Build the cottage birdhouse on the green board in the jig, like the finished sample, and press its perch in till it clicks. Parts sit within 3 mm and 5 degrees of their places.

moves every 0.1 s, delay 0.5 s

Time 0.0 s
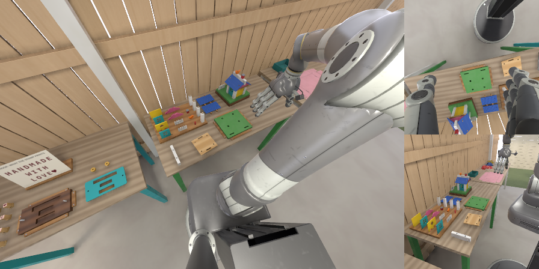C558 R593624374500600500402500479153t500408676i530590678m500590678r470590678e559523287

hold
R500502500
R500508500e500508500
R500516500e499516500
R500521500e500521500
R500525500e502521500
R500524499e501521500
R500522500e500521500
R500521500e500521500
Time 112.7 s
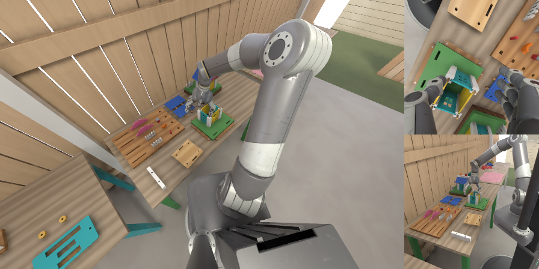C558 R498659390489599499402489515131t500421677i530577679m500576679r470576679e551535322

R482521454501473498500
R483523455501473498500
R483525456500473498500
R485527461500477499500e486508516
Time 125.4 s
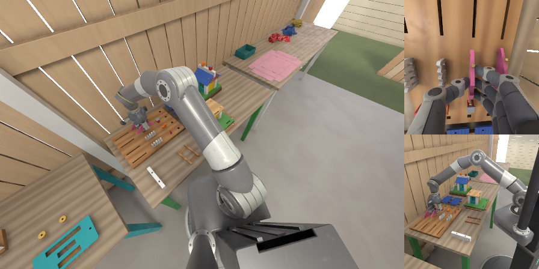C558 R409678384492599508428489569002t500486675i530511678m500511678r470511678e488561334

R560481509
R560484509
R560486509
R561487509
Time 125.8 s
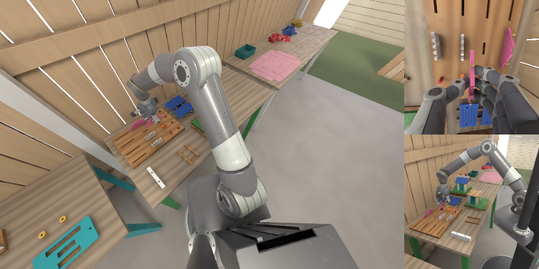C558 R431665387491599508429488569002t500486675i530511678m500511678r470511678e505546330

R561487509
R561489509
R561491509e527492489
R561492509e526494490
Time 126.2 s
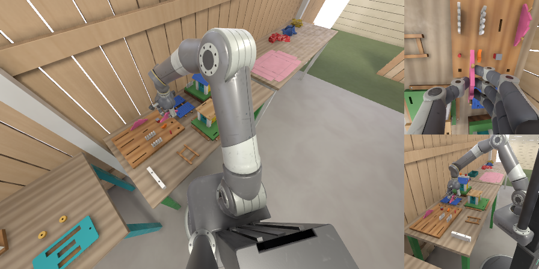C558 R458658391491599508429488569002t500486675i530511678m500511678r470511678e521537324

R562493509
R561495509
R560497509500501499500
R557501509
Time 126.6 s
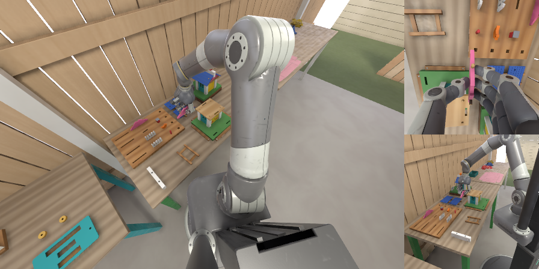C558 R485653396491599508428488569002t500486675i530511678m500511678r470511678e533532318

R550505508
R533511505
R516516502
R506514501
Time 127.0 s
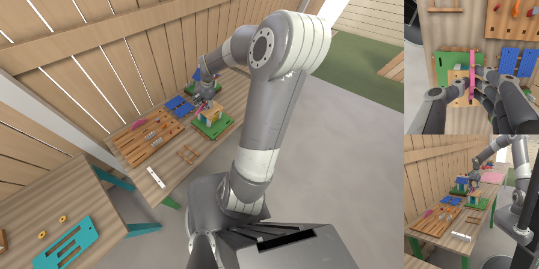C558 R512650400492599508429489569002t500486675i530511678m500511678r470511678e543530314

R501510500
R500507500500500500500
R499504500
hold
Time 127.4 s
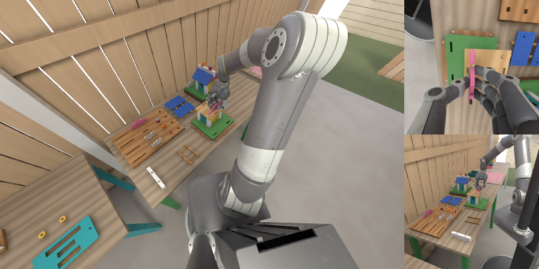C558 R527655402492599508429489570002t500486675i530511678m500511678r470511678e548531316

hold
R500500500
hold
R500501500
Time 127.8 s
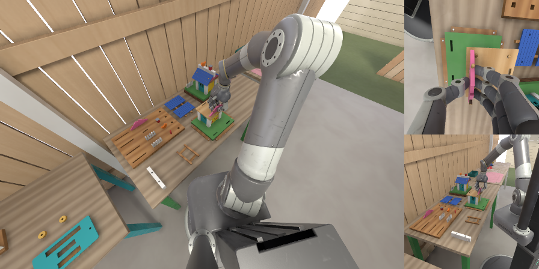C558 R528658402492599507429489570002t500486675i530511678m500511678r470511678e549532318

R500503500499500499500
R500506500497500498500
R499507501
R499506500
R500504499
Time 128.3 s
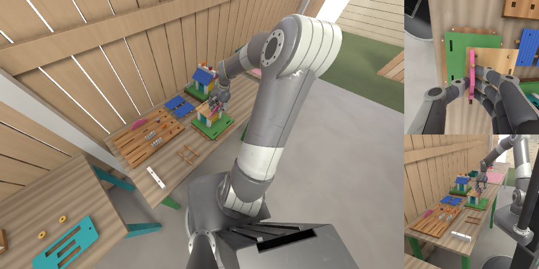C558 R528659402492599508429489570002t500486675i530511678m500511678r470511678e548532318

R500503499
R500503500
R500503500
hold
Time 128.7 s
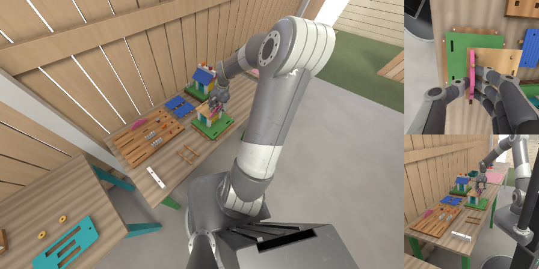C558 R527661402494600505429492570002t500486675i530511678m500511678r470511678e548534321

hold
Rt500521490i500488495m500488495r500488495
Rt500507497i500496498m500496498r500496498
Rt500499500i500501500m500501500r500501500
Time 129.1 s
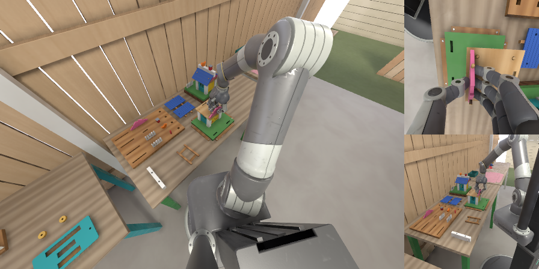C558 R527663402494600505429492570002t500486675i530511678m500511678r470511678e548534322

Rt500498500i500502500m500502500r500502500
Rt500497500i500503500m500503500r500503500
Rt500496500i500504500m500504500r500504500
Rt500492500i500508500m500508500r500508500
Rt500494500
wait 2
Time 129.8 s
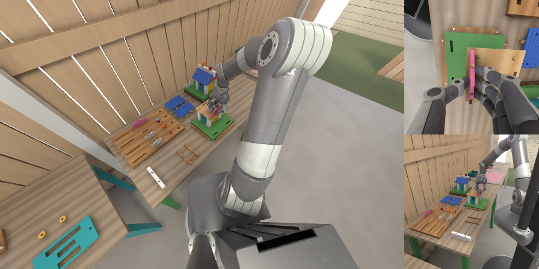C558 R527663402494600505429492570007t500483676i530513678m500513678r470513678e548534322

hold
R500499500
R500497500
R500491500
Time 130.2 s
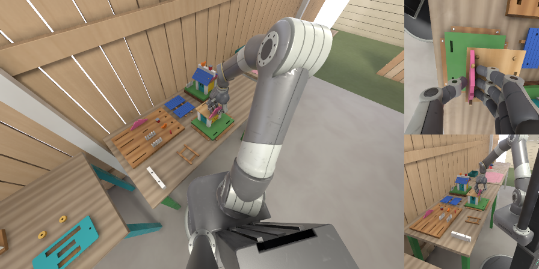C558 R527663402494600505429492570020t500477676i530520678m500520678r470520678e548534322

R500484500t500498500i500502500m500502500r500502500
R499474500
R495468500t500499500
R481472499
R465482498
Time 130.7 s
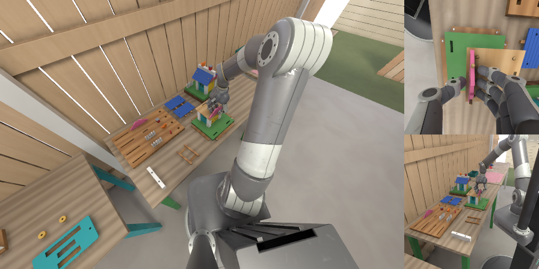C558 R527662402494600505429492570022t500476676i530521678m500521678r470521678e548534321

R450492499
R440499498500500500500
R437503498
R437505498
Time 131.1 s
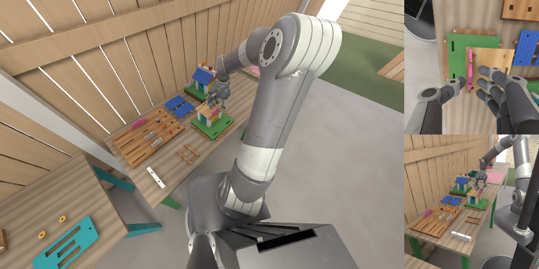C558 R526650402494600505429492570025t500475676i530523678m500523678r470523678e545530315

R437508497501499501500
R437509497e480511516
R437510497501500501500
R438511498
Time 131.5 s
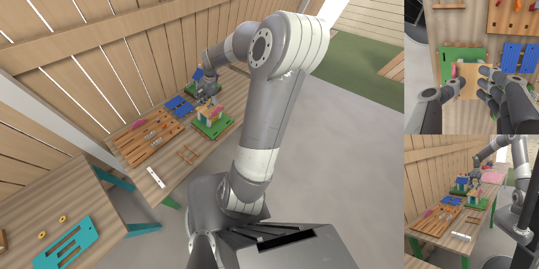C558 R503647401494600505429492570025t500475676i530523678m500523678r470523678e537531318

R438512498
R438513498
R438513497501500501500
R439514497
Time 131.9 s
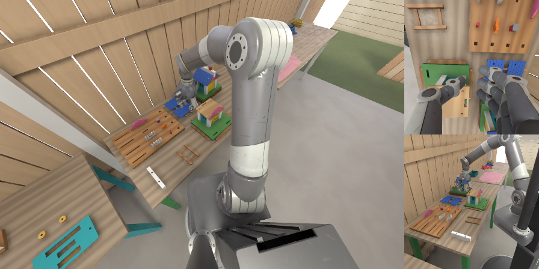C558 R475651400494600506428491569025t500475676i530523678m500523678r470523678e527536325

R439515497
R439516498
R439517498502499501500
R440518498
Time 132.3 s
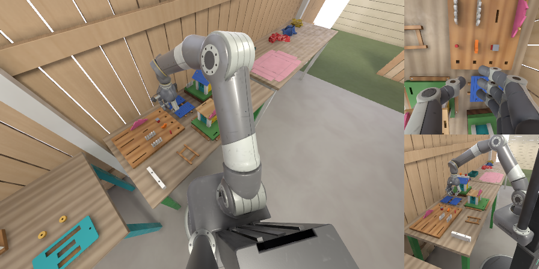C558 R447656399494600506429491569025t500475676i530523678m500523678r470523678e512545332

R441520498
R445522499
R458522499
R473520499501500502500
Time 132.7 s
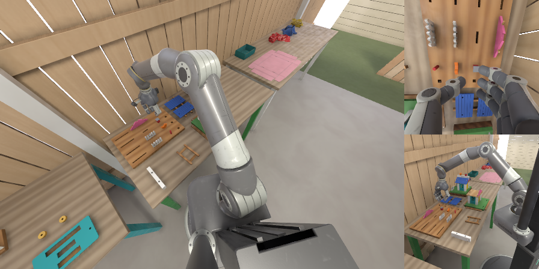C558 R420663397493600506429491569025t500475676i530523678m500523678r470523678e494559336

R487514501
R497509502
R501506501
R501504500
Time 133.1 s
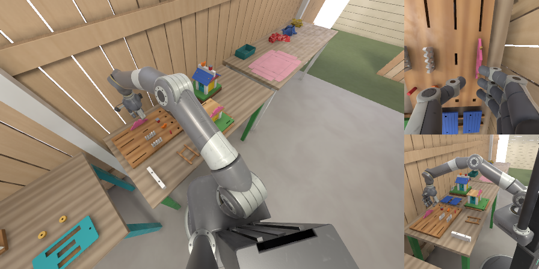C558 R395672396493600507428491569025t500475676i530523678m500523678r470523678e476579336

hold
hold
hold
hold
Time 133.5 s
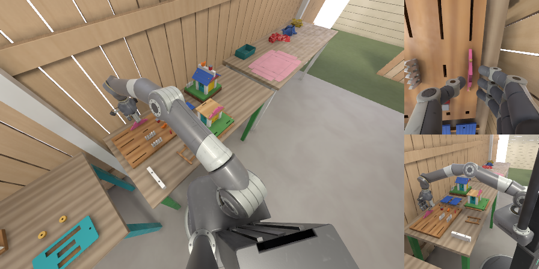C558 R390679396492599508428489569025t500475676i530523678m500523678r470523678e474584336

hold
R500505500
R500512500t500504500i500495500m500495500r500495500
R500519500t500505500m500494500
R501522500t500505500i500494500r500495500
R501518500t500505500i500494500m500494500r500494500
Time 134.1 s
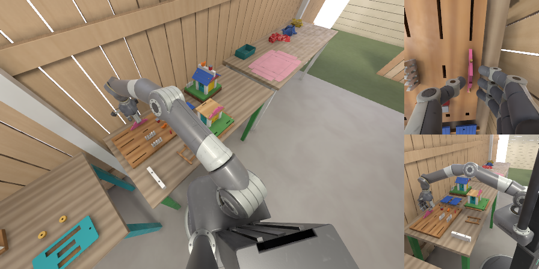C558 R390679396492599508428489569025t500475676i530523678m500523678r470523678e474583337

R500511500t500505500i500494500m500494500r500495500
Rt500505500i500494500m500494500r500494500
Rt500505500i500494500m500494500r500494500
Rt500505500i500494500m500494500r500494500
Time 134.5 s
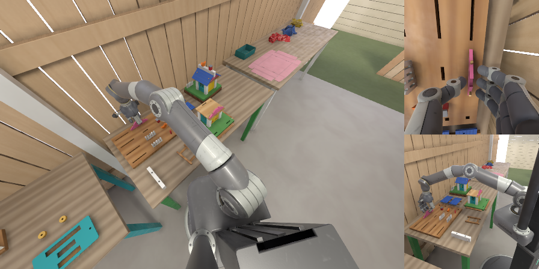C558 R390685396492599508428489569018t500478676i530519678m500519678r470519678e473587337

Rt500501499i500499499m500498499r500499499
R501499500t500511495i500494497m500494497r500495497
R501493500t500522489i500489495m500489495r500489495
R504486501t500529484i500485493m500485493r500485493
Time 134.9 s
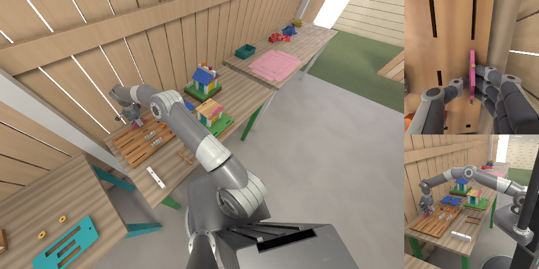C558 R390690396492599508428489569007t500483676i530513678m500513678r470514678e472589338

R517480504i500485493m500485493e515479504
R532476507t500527486i500484493m500484493e526467507
R546473510e535460508
R555474511
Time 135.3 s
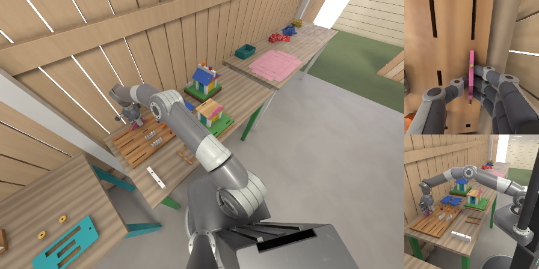C558 R390689396492599508428489569004t500484676i530511678m500511679r470511678e473588338

R559477512
R560478513
R560479513499501499500
R561480514
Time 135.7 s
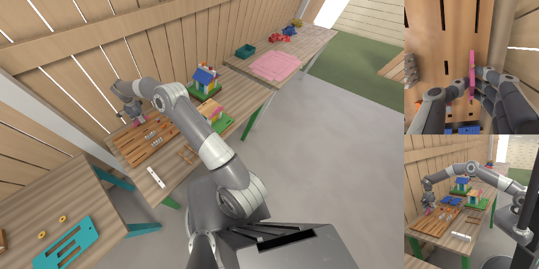C558 R399680398492599508428488569002t500486675i530510678m500511678r470511678e483574340

R561481514
R561482513
R561483513
R562484514
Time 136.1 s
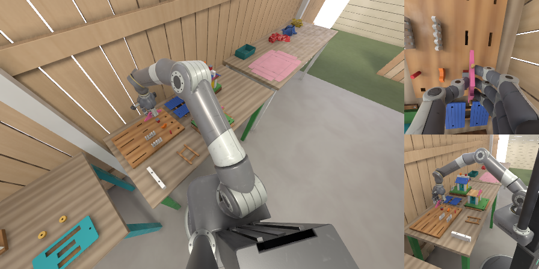C558 R425670404491599508429488569002t500486675i530510678m500511678r470511678e502558340

R562485514
R562486514e533489494
R562487513e532492494
R561489513
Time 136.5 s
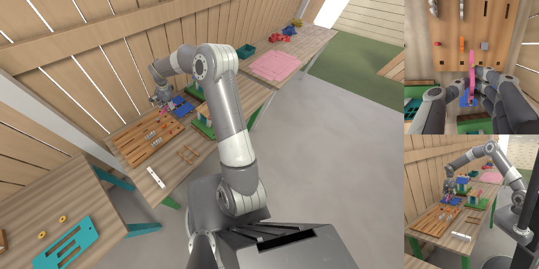C558 R452662410492599508429488569002t500486675i530510678m500511678r470511678e518548337

R558492513
R552497511
R536506508
R519513504
